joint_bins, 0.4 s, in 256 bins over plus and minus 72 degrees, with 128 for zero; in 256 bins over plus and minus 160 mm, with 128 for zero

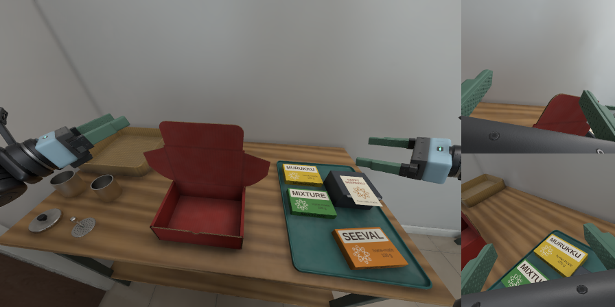R joints 20 59 33 121 -81 59 -26, 483 -391 247, 74 58 -35, 63 -78 2, 110. L joints 72 74 -40 126 41 -4 -123, 542 230 331, 73 -68 12, -68 -68 26, 110. Torso joints 386. Base. Camera 206 -7 499, 76 -7 -65, -9 -100 0

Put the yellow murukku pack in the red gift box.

157 147 83 112 136 129 112 255 128 128 128 128 128 128 128 255 128 128 128 128
